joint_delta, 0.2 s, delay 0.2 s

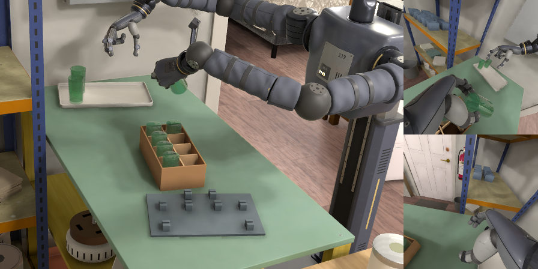R joints 78 76 -67 84 93 -57 29, 600 -456 1036, 13 43 -89, 97 -25 2, 64, tips 15 7 125, 24 86 126, 6 86 125, -10 40 66, -21 39 59. L joints 86 4 -73 59 108 -59 32, 567 -183 1058, -54 -53 -65, -78 60 17, 40, tips 15 -18 124, 24 -74 125, 6 -73 125, -10 -43 56, -22 -42 51. Torso joints 651. Base. Camera 1432 1296 1771, -49 -74 -46, -85 51 9

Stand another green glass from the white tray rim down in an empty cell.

R513439483412398480357501t500500500i500500500m500500500r500500500l500500500 L535510454541445492423485t501480496i499510498m500511497r500500500l501501501 T501 B500500500
